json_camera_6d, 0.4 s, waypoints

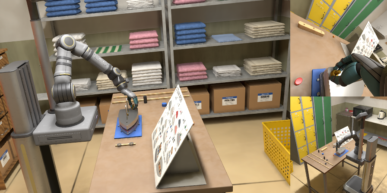R -67 58 1654, 14 92 37, 70 17 -70, 15, tips 12 25 105, 21 52 106, 5 52 105. Base. Camera 728, -9 -93 -36
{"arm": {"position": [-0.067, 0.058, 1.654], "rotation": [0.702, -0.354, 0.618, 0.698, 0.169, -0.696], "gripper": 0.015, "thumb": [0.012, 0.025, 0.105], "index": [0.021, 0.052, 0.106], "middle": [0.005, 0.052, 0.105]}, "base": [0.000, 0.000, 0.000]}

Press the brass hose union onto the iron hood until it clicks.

{"arm": {"position": [-0.067, 0.060, 1.655], "rotation": [0.702, -0.352, 0.619, 0.698, 0.170, -0.696], "gripper": 0.021, "thumb": [0.012, 0.022, 0.105], "index": [0.021, 0.054, 0.106], "middle": [0.005, 0.056, 0.105]}, "base": [0.001, 0.000, 0.000]}
